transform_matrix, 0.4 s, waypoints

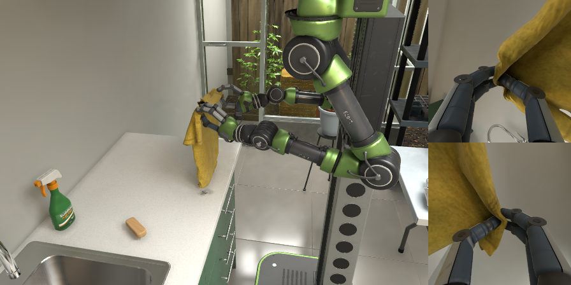R 418 -149 454, 91 16 39, -33 -30 89, 0, tips 0 -5 141, 12 7 144, -12 7 144. L 417 137 504, 86 -15 49, 43 -31 -85, 0, tips 0 4 142, 12 -6 144, -12 -6 144. Base. Camera 104 1168 994, 22 -84 -50, -97 -23 -5
right matrix: -0.257 -0.332 0.908 0.418 0.940 -0.303 0.156 -0.149 0.223 0.893 0.390 0.454; gripper: 0.000; thumb: 0.000 -0.005 0.141; index: 0.012 0.007 0.144; middle: -0.012 0.007 0.144
left matrix: -0.277 0.429 0.860 0.417 -0.939 -0.313 -0.146 0.137 0.207 -0.847 0.489 0.504; gripper: 0.000; thumb: 0.000 0.004 0.142; index: 0.012 -0.006 0.144; middle: -0.012 -0.006 0.144
base: 0.000 0.000 0.000

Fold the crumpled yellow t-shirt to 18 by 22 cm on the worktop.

right matrix: -0.245 -0.372 0.896 0.404 0.940 -0.316 0.126 -0.150 0.236 0.873 0.427 0.449; thumb: 0.000 0.016 0.128; index: 0.012 -0.011 0.134; middle: -0.012 -0.012 0.134
left matrix: -0.269 0.475 0.838 0.402 -0.938 -0.329 -0.114 0.136 0.221 -0.816 0.533 0.504; thumb: 0.000 -0.019 0.127; index: 0.012 0.013 0.134; middle: -0.012 0.014 0.134
